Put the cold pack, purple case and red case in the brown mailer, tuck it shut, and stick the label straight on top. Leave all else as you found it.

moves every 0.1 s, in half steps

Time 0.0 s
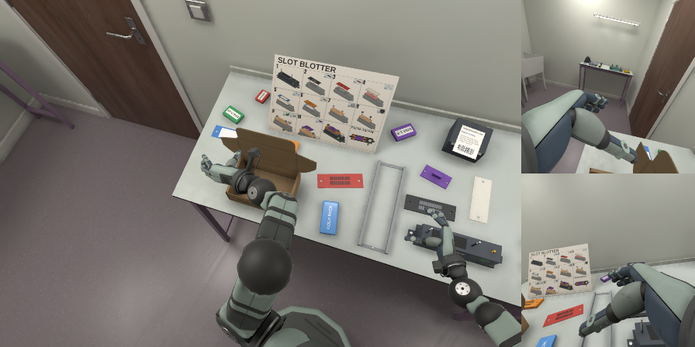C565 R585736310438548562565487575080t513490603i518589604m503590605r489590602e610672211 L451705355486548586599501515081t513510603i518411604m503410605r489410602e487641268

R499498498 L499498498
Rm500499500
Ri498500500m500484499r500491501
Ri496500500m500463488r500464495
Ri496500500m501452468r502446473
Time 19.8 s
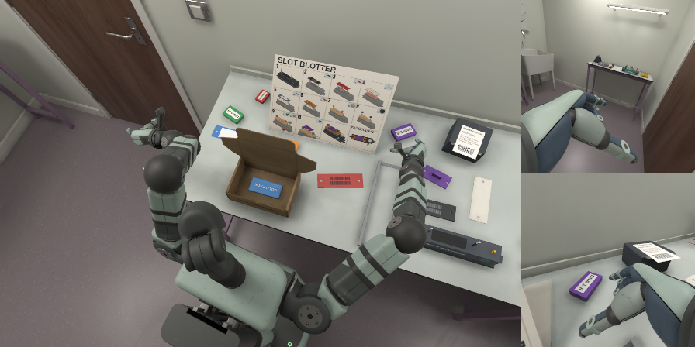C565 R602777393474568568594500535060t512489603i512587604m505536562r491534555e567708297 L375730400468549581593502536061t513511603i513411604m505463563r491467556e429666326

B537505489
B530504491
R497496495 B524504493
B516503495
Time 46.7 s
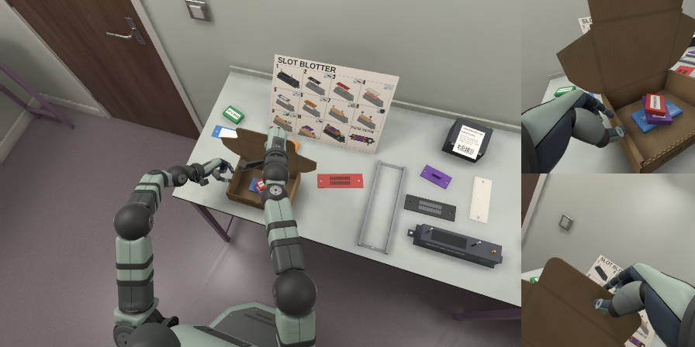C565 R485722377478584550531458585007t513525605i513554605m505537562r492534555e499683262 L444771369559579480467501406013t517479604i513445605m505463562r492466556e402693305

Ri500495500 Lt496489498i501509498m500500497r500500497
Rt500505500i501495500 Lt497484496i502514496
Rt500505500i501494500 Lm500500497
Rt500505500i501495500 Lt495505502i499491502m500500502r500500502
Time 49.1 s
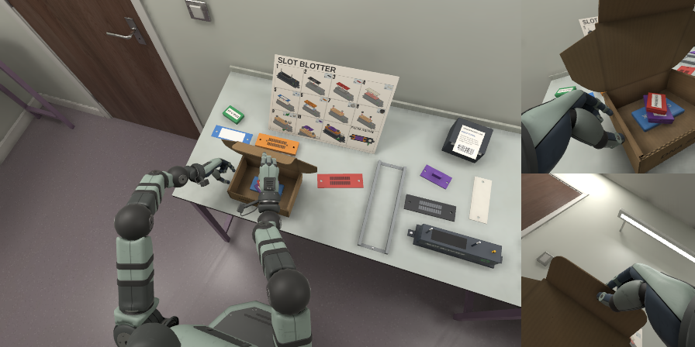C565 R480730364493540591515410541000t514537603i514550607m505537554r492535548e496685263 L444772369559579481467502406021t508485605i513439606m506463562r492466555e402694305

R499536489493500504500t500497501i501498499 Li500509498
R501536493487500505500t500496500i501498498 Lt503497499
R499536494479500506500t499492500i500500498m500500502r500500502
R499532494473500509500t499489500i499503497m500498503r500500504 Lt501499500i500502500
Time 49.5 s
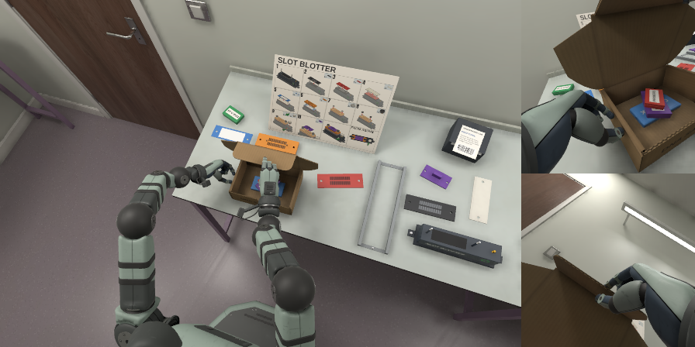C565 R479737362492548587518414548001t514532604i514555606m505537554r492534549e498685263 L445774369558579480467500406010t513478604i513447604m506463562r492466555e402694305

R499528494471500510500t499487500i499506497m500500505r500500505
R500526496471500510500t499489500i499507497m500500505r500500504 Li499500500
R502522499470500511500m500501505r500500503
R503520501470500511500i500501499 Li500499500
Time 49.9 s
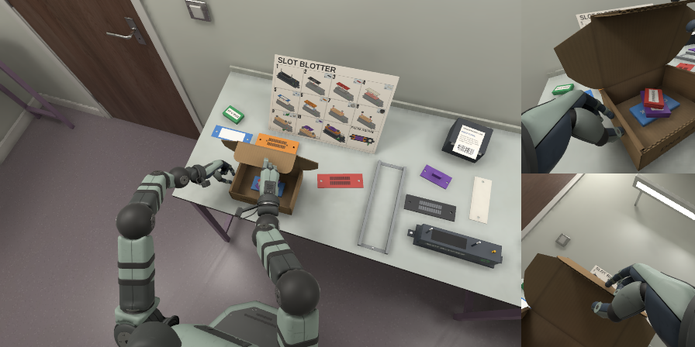C565 R479742361488561578523425562018t513520604i513565604m505536559r492534554e501683261 L445774369558579479467500406010t513478605i513446605m506463562r492466555e402694305

R505518502471500510500i500497500m500500502
R506516504475500508500i500495501m500500501 Li499498501
R505512504480498506500i499494501 Li499497501
R504510503487500505500i499493501
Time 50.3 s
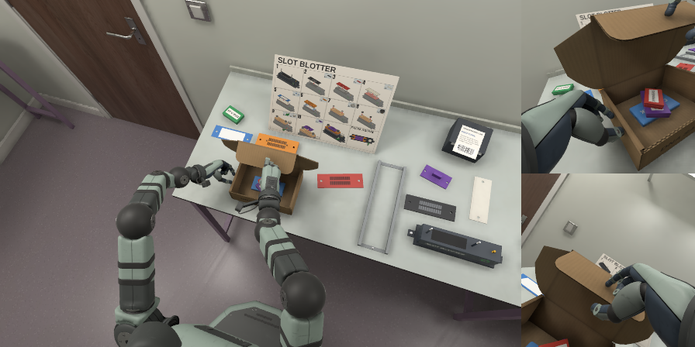C565 R479744361484574566528440575021t512517604i513567604m505536562r492534555e503682260 L445774369558579479466500406011t513478605i513446605m506463562r492466555e402694305

R503508501490500503500i500492501
Li500497500
Ri500494501
Ri500495500
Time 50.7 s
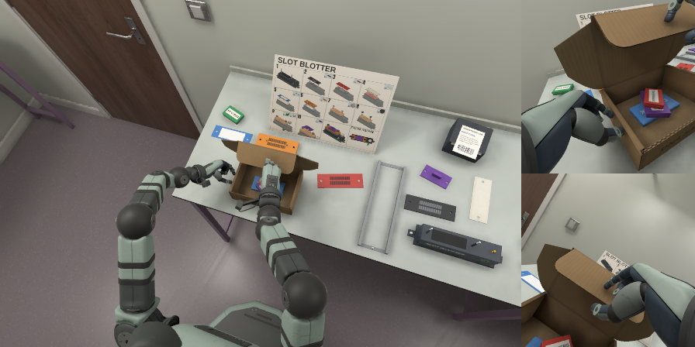C565 R479745362483576562528443578019t512517604i512561605m505536562r492534555e504682260 L445774369558579479466500406012t513478605i512444605m506463562r492466555e402694305

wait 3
L504500498
Ri500499500
hold
Ri501500500
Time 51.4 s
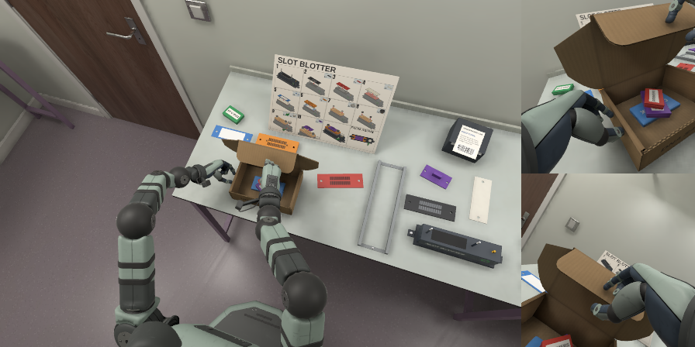C565 R479745362483577562528444578018t512517604i512560605m505536562r492534555e504682260 L445774369558579479467500406012t513478605i513443605m506463562r492466555e402694305

hold
R501498484i501500500
R501486457
R490470436499496503500t500503501i499498500
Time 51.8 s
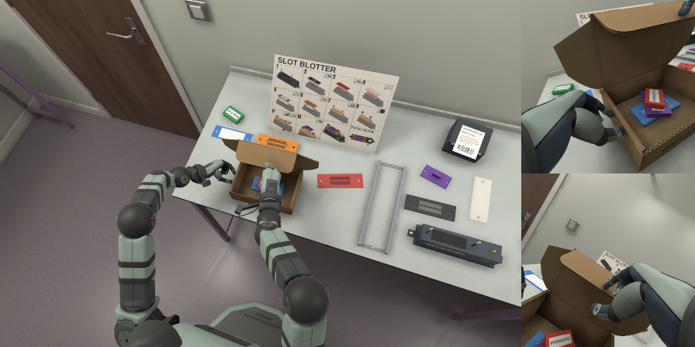C565 R479743356482577562528444578018t512517604i513561606m505536562r492534555e504680257 L445774369558579479466500406012t513478605i513443605m506463562r492466555e402694305

R471460425498490510500t501504500i500495499
R456448428500484513500t501511498i501488497m500500498r500500498 L500484496
R451436440501480515500t500501500i500499500m500500501r500500501 L495462498
R456420457504482516500i499503501m500500501r500500501 L484446508500496496500t500502499i500498500e488482490
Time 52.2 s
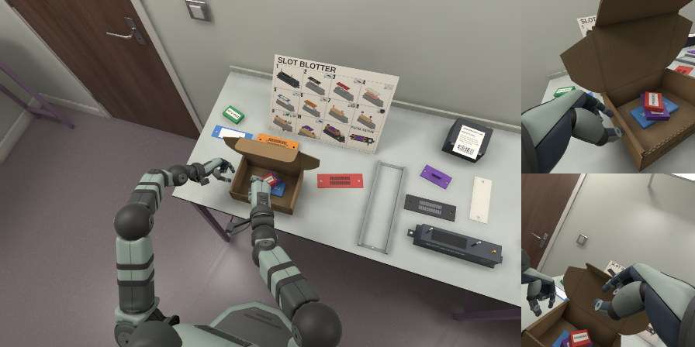C565 R468731342467574559524446581009t513524604i514554604m505536562r492534555e508672244 L444769369558579479467500406012t513478605i513442605m506463562r492466555e402692304

R464406478509486518500 L468438521498492492500t500502500i500499500
R479400499511490517500 L456436533498486487500
R496398513513492516500 L451434545497480481500
R509396522513494516500 L461432556496478479500
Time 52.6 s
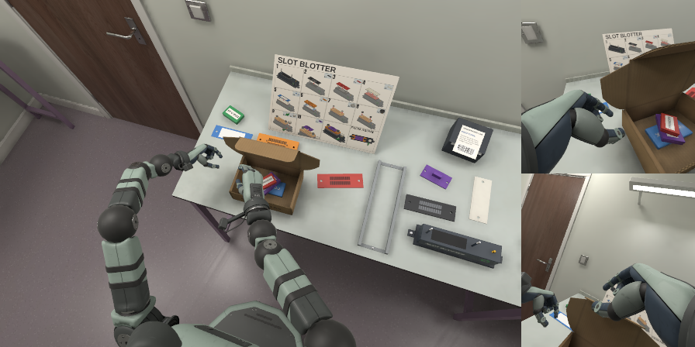C565 R464708343454564562525442578014t512520605i513558606m505536563r492534556e513669237 L435754378569571485479501402015t513480605i513441605m506463562r492466555e393689302

R523402528511498517500 L484434562494480480500
R543410536509502518500 L501438563495480482500
R562428542506502520500 L508450552497484486500
R579450545501504520500 L508464534499488489500
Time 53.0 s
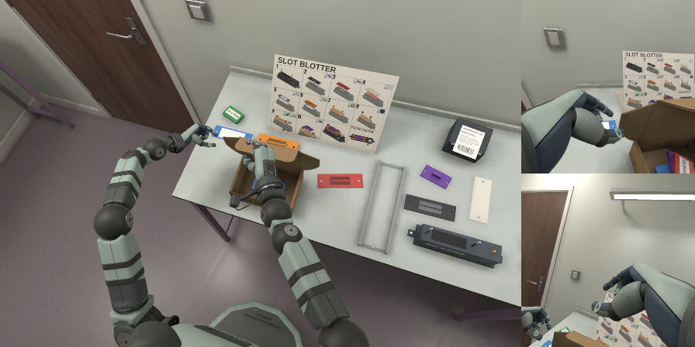C565 R475690352446553565534443575014t512520605i513558606m505536563r492534556e519671237 L435742391579561493491500400015t513480605i513441605m506463562r492466555e388693305

R590480544494506519500 L505484513
R594508539489506517500
R593530533486506516500
R590548526483506515500
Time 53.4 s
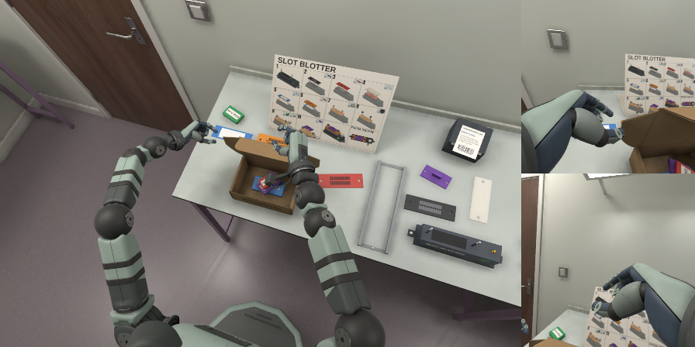C565 R495694361442552563544455578014t512520605i513559606m505536563r492534556e528677242 L435741392580560494493500400015t513480605i513441605m506463562r492466555e388694305

R579564518480506514500
R570576509480504514500
R561584500480504513500
R553586498479504511500
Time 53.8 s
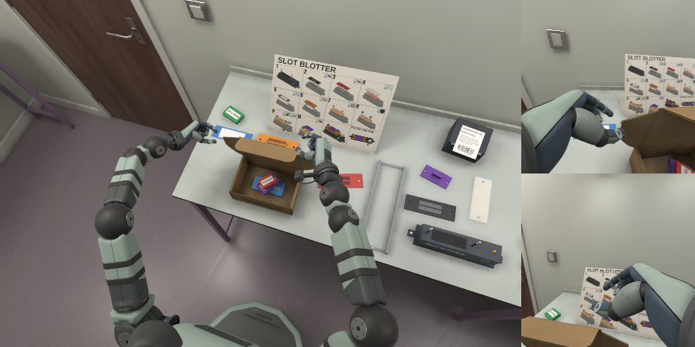C565 R510711363439556556550473582014t512520605i513559606m505536563r492534556e536684244 L436741392579560494493500400015t513480605i513441605m506463562r492466555e388694305

R550588497479502511500
R552588496479502511500
R552590496479502511500
R548584498480502510500
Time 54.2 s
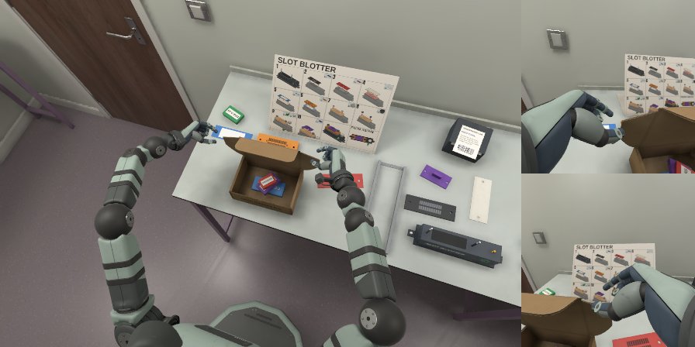C565 R521732362434559547553491584014t512520605i513559606m505536563r492534556e542691247 L436741392579560494493500400015t513480605i513441605m506463562r492466555e388694305

R546578497481504507500
R532556497487502505500
R513524495495500503500
hold
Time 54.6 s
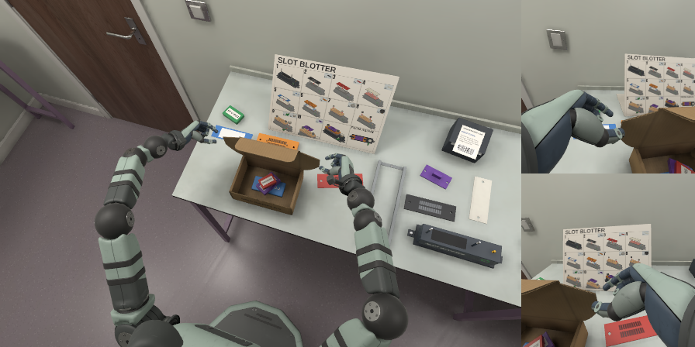C565 R527742362433560543554500584014t512520605i513559606m505536563r492534556e544697250 L436741392579560494493500400015t513480605i513441605m506463562r492466555e388693305

R498496496
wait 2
L501500497
R498498496
hold
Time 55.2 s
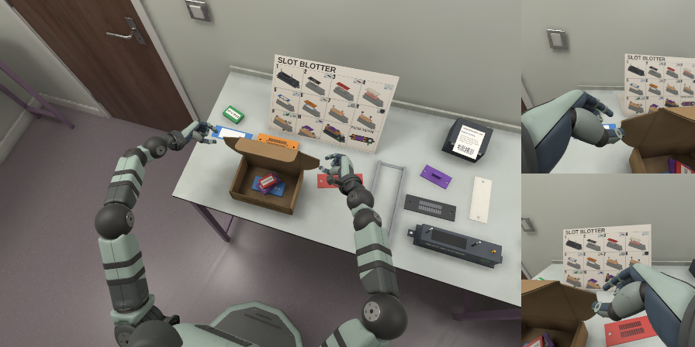C565 R526741362433560543554500584014t512520605i513559606m505536563r492534556e544697250 L436741392579560494493500400015t513480605i513441605m506463562r492466555e388694305

hold
hold
R495508507 L514512502
R489518517 L527524504
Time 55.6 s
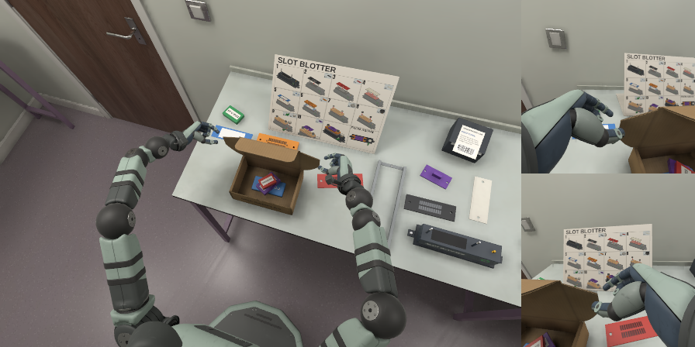C565 R526742363433560544554499584014t512520605i513559606m505536563r492534556e544697251 L437742392579560494493500400015t513480605i513441605m506463562r492466555e389694305

R485524519 L531528504
R483520515500498500500t500502500i500497500 L529524503t500497500i500502500
R479516511t500505499i500495499m500500499 L526520498t500496499i500503499
R479514508t500502500i500497500m499500500 L523514493t501490498i501508498m500500499r500500499
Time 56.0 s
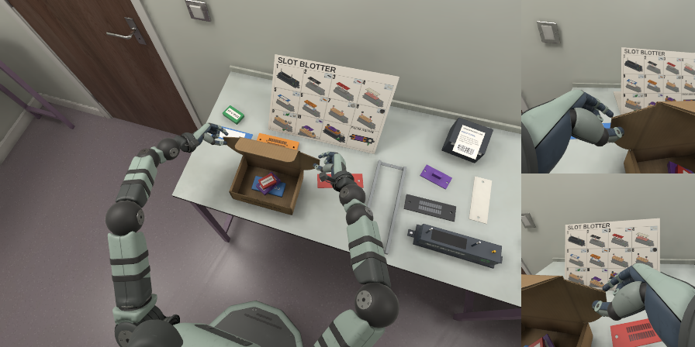C565 R521747367433560543553500585010t513523604i513555605m505536562r492534556e542700255 L444748394579560494493500400011t513477604i513443605m506463562r492466555e393697307

R488508504t500501500 L514508493t500499500i500501500m499500500r500501500
R497502499 Lt500495499i500504499
Lt499504501i499497501m500500501r500500501
Rt500501500i500497500m501500500 Lt500499500i500501500
Rt500504500i500494500 Lt501494499i501506499m500500499r500499499
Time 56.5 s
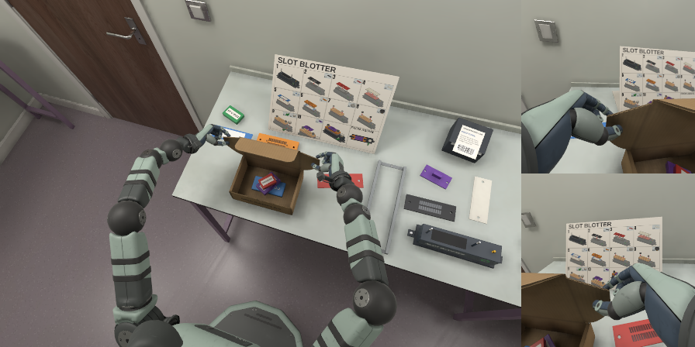C565 R521748368433560543553500585010t512523604i513555606m505536562r492534556e541701257 L445749393579560494493500400008t513475604i513445605m505464562r492466556e394697308

Ri500494500 Lt500498500i500501500m500499500r501500500
Rt500504500i501493500 Lt500497501i500502501m500500501r500501500
Rt500504500i501493500 Lt499498501i499501501m500500501r500500501
Rt500504500i501493499 Li500503501
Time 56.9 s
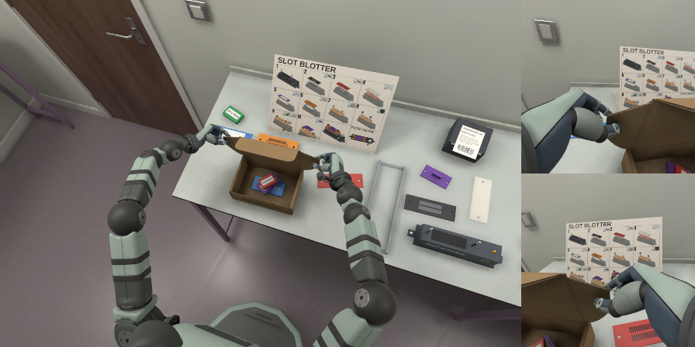C565 R521748368433560543553500585002t513527604i513548606m506536562r492534556e541701257 L445749393579560494493500400003t513471605i513448605m505463563r492467556e394697308

Rt500504500i501494499 Lt500495500i501505500
Rt500504500 Lt500494500i501505500
Rt500505500i500499500 Lt500494500i501506500
Rt500504499i500495498 Lt500500499i500506500
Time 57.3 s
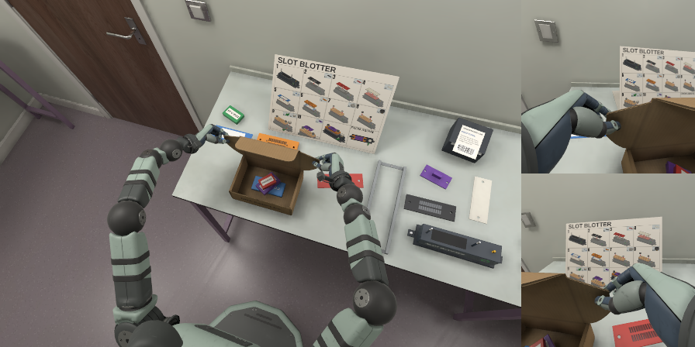C565 R521748368433560543553500585000t513531605i514544606m506536562r492534556e541701257 L445749393579560494493500400000t513467605i514453606m505463563r492466556e394697308

Rt501510496i502488495m500500498r500500498 Lt500496499
Rt502516493i504481491m500500497 Lt501489496i502510496m500500498r500500498
Rt502517492r500500497 Lt502480492i503514493m500500497
Rt502517493i503482492m500500497 Lt502477490i503515492r500500497
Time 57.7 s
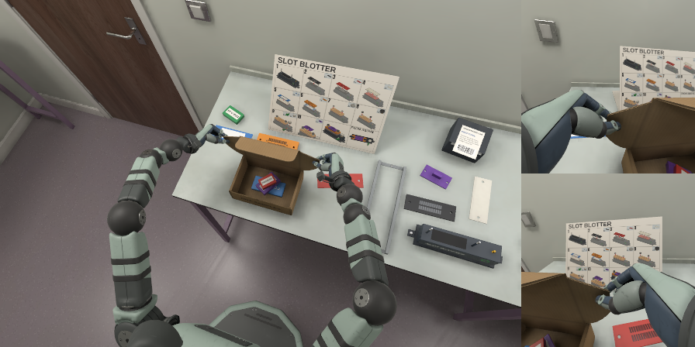C565 R521748368433560543553500585000t513532604i514542605m506536560r492534554e541701257 L445749393579560494493500400000t513467605i515457606m505463561r492466555e394697308

R500498496500504500500m500500497r500500498 L500498496500498500500t502477490i502515492m500500497
R497500495500516500500r500500498 L502498495500486500500t502478491i501518491m500500497r500500498
R495502491500530500500m500500497r500500498 L500502491500470500500t503480492i503520491r500500498
R493502486500536500500 L499502485500464500500
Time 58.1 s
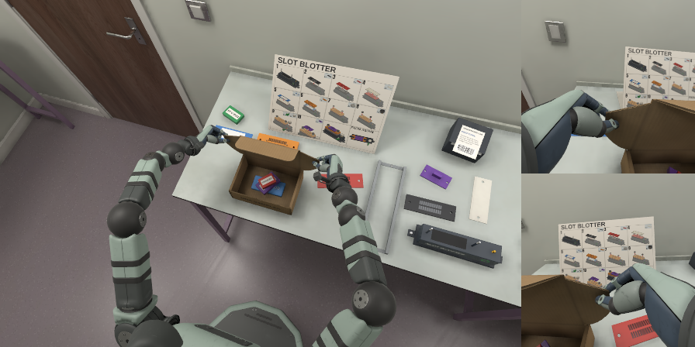C565 R520749368438560551563500578000t513532604i515541605m506536557r492534551e540698256 L445749393580560503504500400000t512464604i514454606m505463558r492466552e397692305

R492502484500536500500m500500497r500500498 L497502481500464500500m500500497r500500498
R490502485500536500500 L499504480500464500500
R488502486500536500500 L501504479500462500500r500500498e552470462
R485502483500538500500t503518493m500501499r500501498 L503502476498462501500t505480492m500500498r500500498
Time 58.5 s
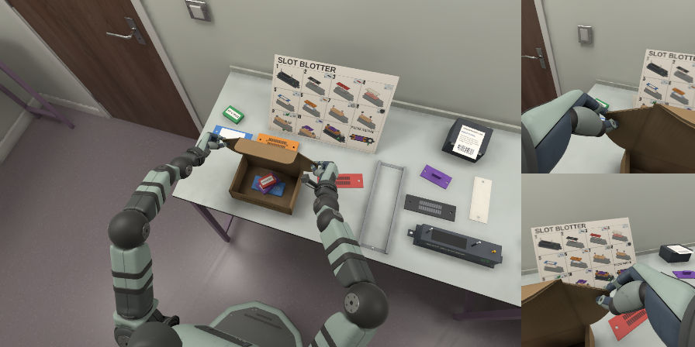C565 R519749365454560565582500558000t512531604i515541605m506537554r492534549e534693256 L444749390576560525531500405000t511464604i514455606m505463555r492466550e405684296

R479502481498538501500 L506502472499464503500
R472502481499534498500 L511502469500466500500
R468502481499532498500 L514502466500468500500m500499499r500499498
R463500481500528500500t504517493m500501499r500501499 L519502463500472500500
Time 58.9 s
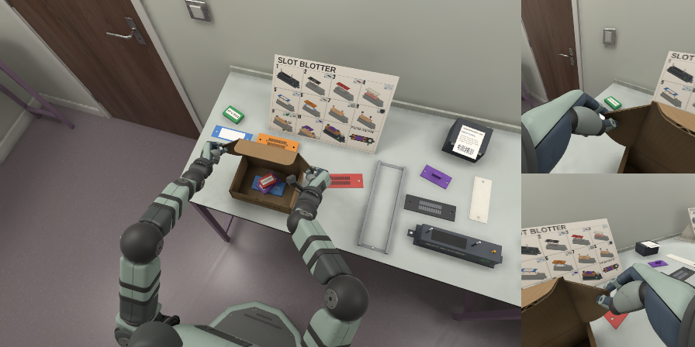C565 R516749361473560575594500534000t512532604i515542605m506537553r492535548e523689259 L445750384567560544555500416000t511463604i514454606m505463554r492466548e416679287

R460500482500524500500 L524502463500476500500
R459500485500520500500 L527502464500482500500e537498476
R458502488500516500500 L529502465500486500500e520498486
R460504491500510500500 L527504468499490498500e507500496
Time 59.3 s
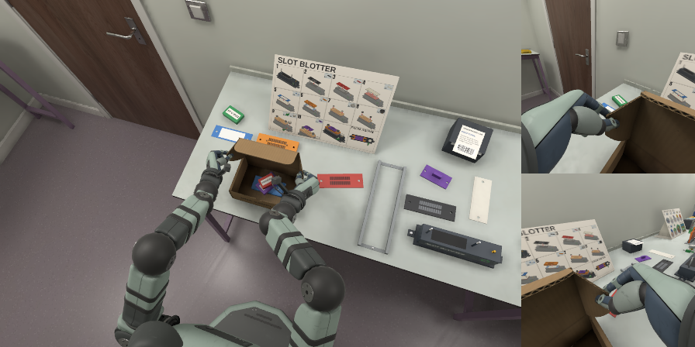C565 R509749357485560579598499519000t514532604i515542605m506538552r492536547e512688264 L449750377559560554567501426000t513464605i513454606m505462553r492465547e424677281

R462508492501504502500 L526508471499494498500e499502503
R468512490504502503500 L522512473502498495500e497504508
R472516485509500504500 L518516473506502490500e499508512
R475522481513496504500 L512522471510504488500t501482492r500499500e492508520
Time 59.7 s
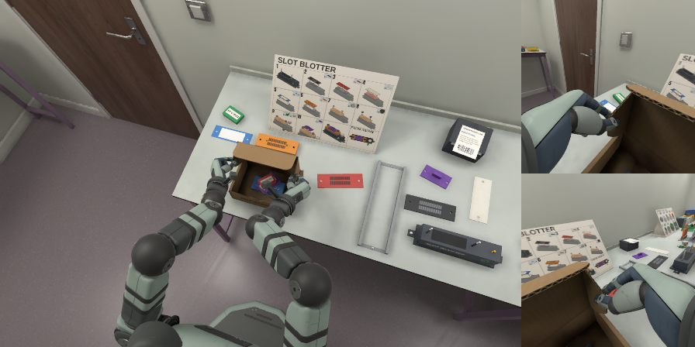C565 R503750356488558581599499515000t515531604i515542605m506538552r492536547e507689266 L451751373558557558570501429000t514463605i513452606m505462553r492465547e423677281

R478528480516492505500 L510528470509506487500
R482534478519490506500 L506534472510510484500
R484538477517490507500 L503538471510512484500
R485542479514488506500 L502542474506512486500
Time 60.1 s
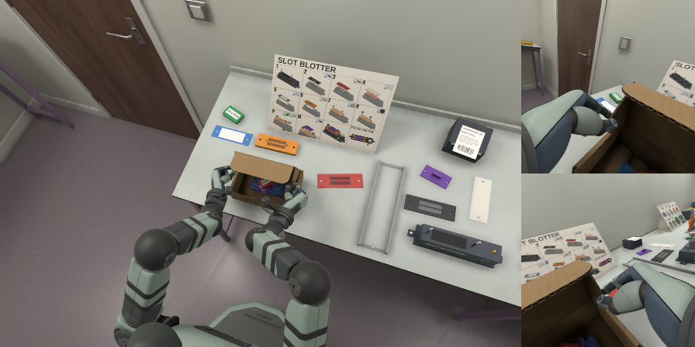C565 R500755351484545588598499519000t515532604i515544606m506538552r492536547e507692268 L451756368565546561568502426000t514464605i513451607m505462553r492464547e423680285

R486544482512488505500 L503542479504512487500
R488544486510490506500e509530518 L503542483505510488500
R488542490507492505500 L503542485504510491500
R491538491505492504500 L505538488501508493500
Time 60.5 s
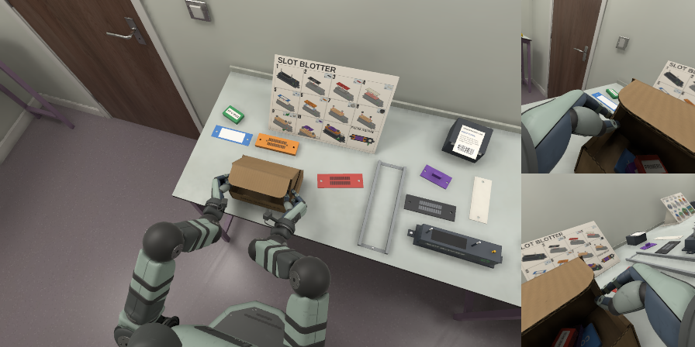C565 R499763347477536590597499525000t514530604i515544606m506538552r492536547e507698271 L450764363572537559563502422000t512465605i513451607m505462553r492464547e425686291

R490534494502492504500 L504532491499506494500
R491530496 L504528491499506494500
R494524496499496503500 L505524493
R495516498
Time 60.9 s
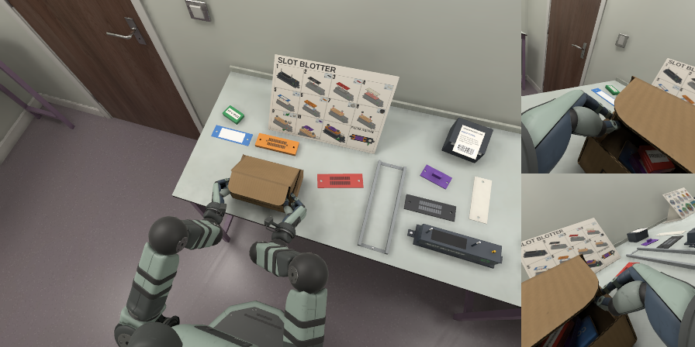C565 R498769346475533591596499527000t513529604i515544606m506538552r492536547e506702274 L450770362575534557560501420000t512466605i513451607m505462553r492464547e425691295

L505508497497502499500
L505504497
hold
R494502501496498502500 L506502499496502500500
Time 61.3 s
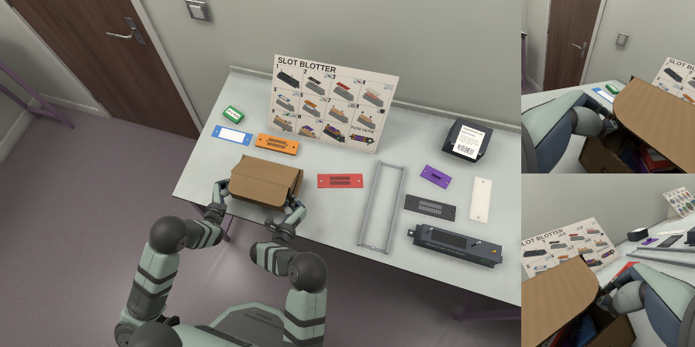C565 R498769346475533591596499527000t513529604i515544606m506538552r492536547e506702274 L450770362575534557560501420000t512466605i513451607m505462553r492464547e426691295

R497490504487498505500 L505490502487502502500
R498478505476498510500 L506476504476502506500
R496470506471496513500 L510468502471502508500e474444457
R496470506472496512500t502515495i502484493 L512468501472504507500t502485495i503519493e471456465
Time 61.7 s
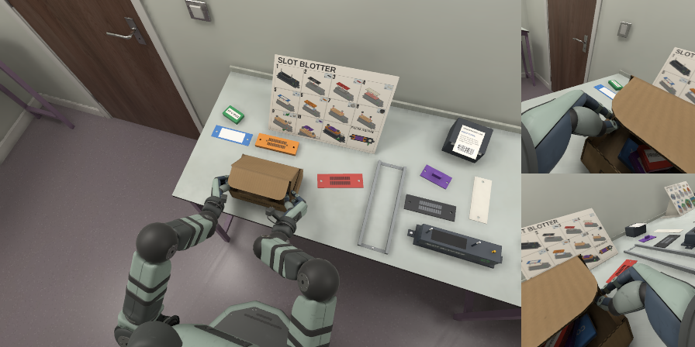C565 R499765347474544586596507526000t513530604i515544606m506538552r492536547e511695269 L450766363572545553561493421000t512466605i513451607m505462553r492464547e422682288

R495482503481496507500t500505498i500494498 L509480500481504503500t501495498i501507498e477476482
Rt500499500i500501500 Lt499500500i499500500
Lt500505501i496494501m500500501r500500501
Rt500499500 Lt501507500i498494500m500501504r500501504
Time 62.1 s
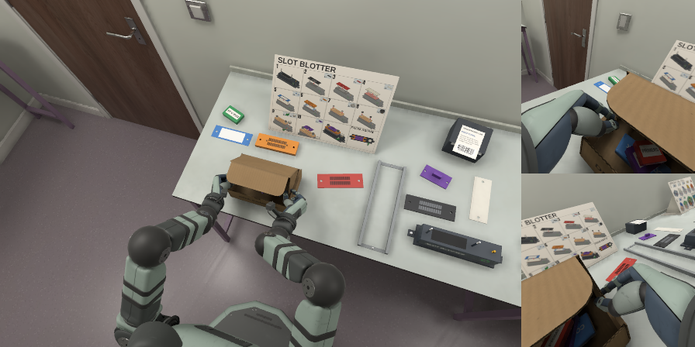C565 R498763348471550582596512527002t513528604i514547606m506538552r492536547e514692266 L451764363572550548560488421000t511466605i514452607m505462554r492464547e420679286

Rt500499500i501500500 Lt502507500i499495499m500501505
Rt500497500i500502500 Lt501508500i498493499m500501503r500501504
Rt500493500i499508499m500499503r500499502 Lt501508500i498491498m500500502r500501504
Rt500493500i498513499m500499505r500499504 Lt500506500i498492498m500500502r500501504
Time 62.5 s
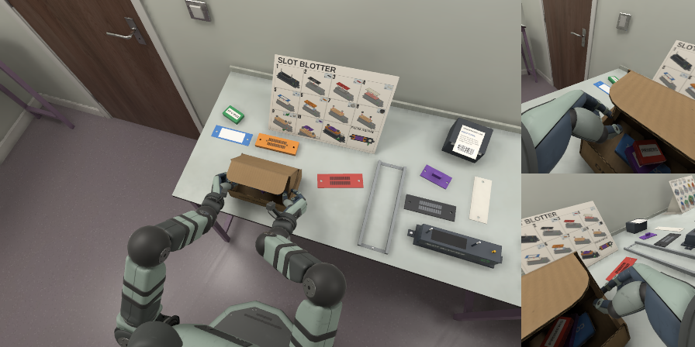C565 R498763348471550582596512527008t513524605i514551606m506538554r492535548e514692266 L451764363573550548560488421009t513475605i512443605m505463558r492466553e419679286

Rt500495500i498512498r500499504
R499498498t500499500i499505499m500500505r500499505 Lm500500502
Rt500501500i500499500m500500505r500499505 Li500503501m500500502r500500501
Rt500502500i500497501
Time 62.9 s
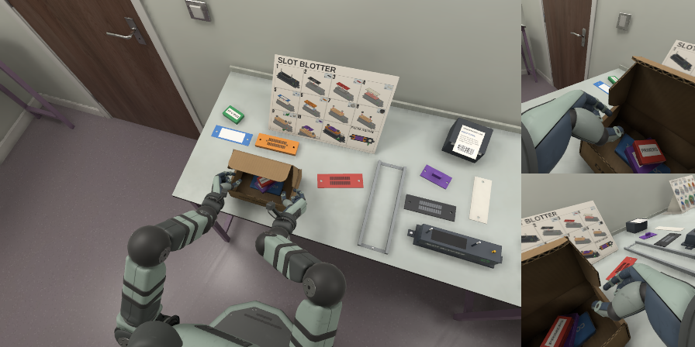C565 R498763348471550581596512527013t513521604i513558605m506537560r492534554e514692266 L451764363573550547560487421012t512477605i512441605m505464560r492466555e419679286

Lm500500502
Ri500498500 Li500503501m500500502
Rm500499501
Li500501500
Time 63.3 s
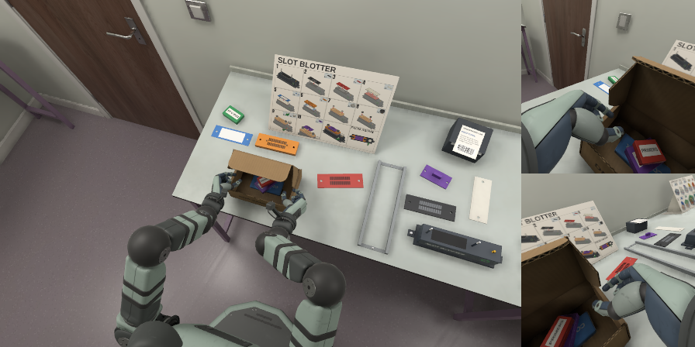C565 R498763348471550581596512527011t513522604i513556605m506537562r492534555e514692266 L451764363573550547560487421011t512477605i512444606m505464562r492466555e419679286

R498498487 L495498489
R497498477 L489498479
R496496466 L485498470
R498496461 L480496465
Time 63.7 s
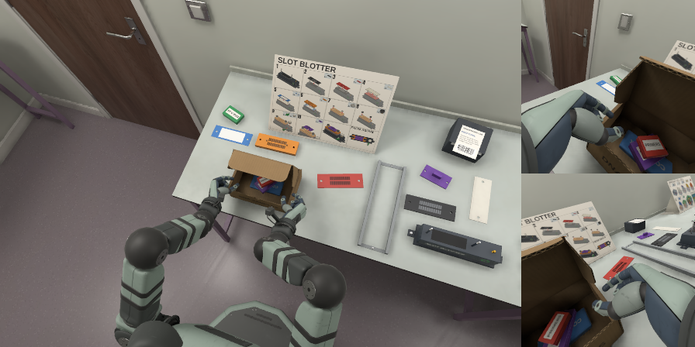C565 R497763344470550581595512527011t513522604i513556605m506536562r492534555e514690265 L449764359573550547560487421011t512477605i512444605m505464562r492466555e419678284

R502496461 L476496470
R508498467 L474498480
R508498480 L483498489
R503500492
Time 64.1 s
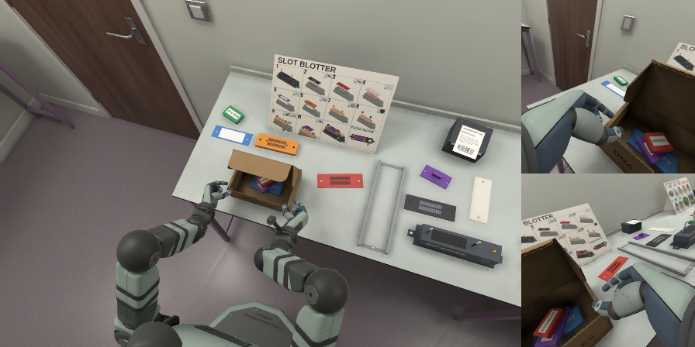C565 R498763337471550582595512527011t513522604i513556605m506536562r492534555e515688262 L444764355573550548560488421011t512477605i512444605m505464562r492466555e416675283

hold
hold
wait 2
L498498496
L496498497
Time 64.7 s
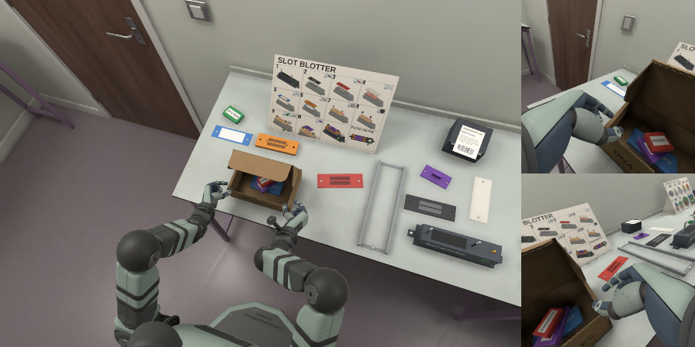C565 R498763337471550582596512527011t513522604i513556605m506536562r492534555e515688263 L444764355573550547560487421011t512477605i512444605m505464562r492466555e416675283

hold
hold
hold
R510468511495500491500t500498500i500503500 L497480511501502506500t500503500i500497500
R519438524491502482500 L490460525502502513500
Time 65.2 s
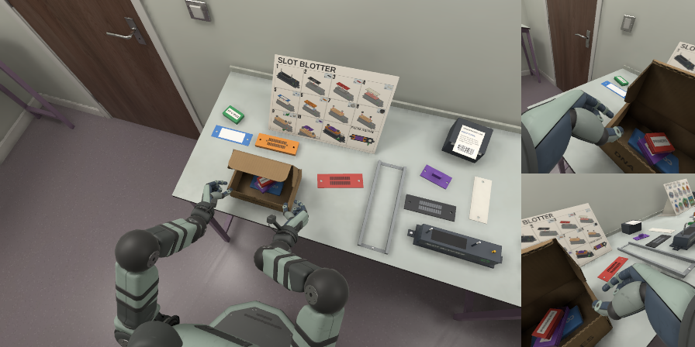C565 R499763337471551581596512527011t513522604i513556605m506536562r492534555e515687261 L444764355572550547560488421011t512477605i512444605m505464562r492466555e414675282

R521426528490502480500 L486444534504502516500
R519434524491502482500 L483442538504502516500
R512460514495502489500t500499500 L486446534504502516500
R505488504 L489458528502502513500
